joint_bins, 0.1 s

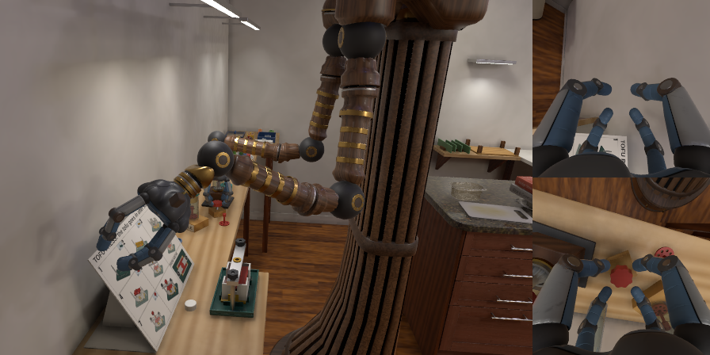R joints -33 5 38 93 -3 -98 -64, 569 -253 975, 0 0 -100, 51 86 0, 62, tips 0 -40 179, 41 0 179, 0 41 179, -41 0 179. L joints -82 -13 116 113 0 -63 -150, 608 718 1259, 61 56 -55, 21 56 80, 54, tips 0 37 178, 37 0 179, 0 -37 179, -37 0 178. Torso joints 712. Base. Camera 293 1374 1659, 3 -94 -33, -100 -5 4

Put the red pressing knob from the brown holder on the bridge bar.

128 128 128 127 128 129 128 81 128 128 128 128 128 128 128 128 128 128 128 128 128 128 128 128 128 128 128 70 128 128 128 128 128 128 128 128 128 128 128 128 128 128 128 128
